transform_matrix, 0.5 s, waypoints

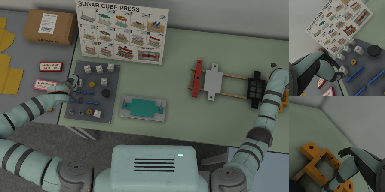R 501 -626 44, 0 -2 -100, -15 -99 2, 81, tips 12 -15 101, 18 94 101, 3 95 103. L 456 342 121, 0 0 -100, -100 8 0, 6, tips 13 -26 104, 13 -53 105, 5 -36 62. Base. Camera 83 21 1234, 29 1 -96, 4 -100 0
right matrix: 0.989 -0.147 -0.004 0.501 -0.147 -0.989 -0.020 -0.626 -0.001 0.020 -1.000 0.044; gripper: 0.081; thumb: 0.012 -0.015 0.101; index: 0.018 0.094 0.101; middle: 0.003 0.095 0.103
left matrix: -0.079 -0.997 -0.002 0.456 -0.997 0.079 0.004 0.342 -0.004 0.003 -1.000 0.121; gripper: 0.006; thumb: 0.013 -0.026 0.104; index: 0.013 -0.053 0.105; middle: 0.005 -0.036 0.062
base: 0.000 0.000 0.000

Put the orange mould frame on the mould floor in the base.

right matrix: 0.990 -0.144 -0.004 0.502 -0.144 -0.989 -0.020 -0.626 -0.001 0.020 -1.000 0.028; thumb: 0.012 -0.014 0.102; middle: 0.003 0.093 0.104
left matrix: -0.079 -0.997 -0.003 0.457 -0.997 0.079 0.003 0.342 -0.003 0.003 -1.000 0.121; gripper: 0.007; thumb: 0.012 -0.025 0.104; middle: 0.005 -0.036 0.063
